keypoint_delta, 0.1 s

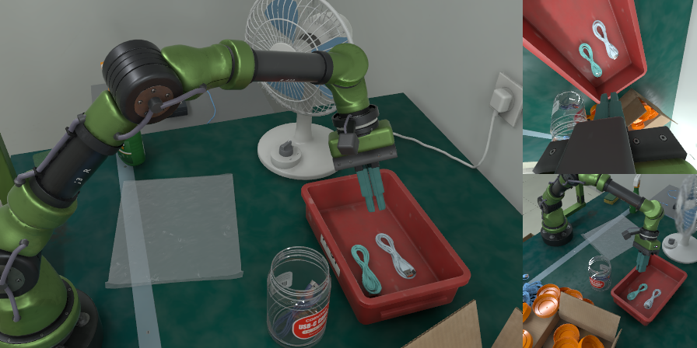R 181 563 613, 28 90 -33, 95 -30 -3, 5. Camera 1490, 0 64 77, 100 0 0

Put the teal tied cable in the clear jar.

R500500500504498500496501500
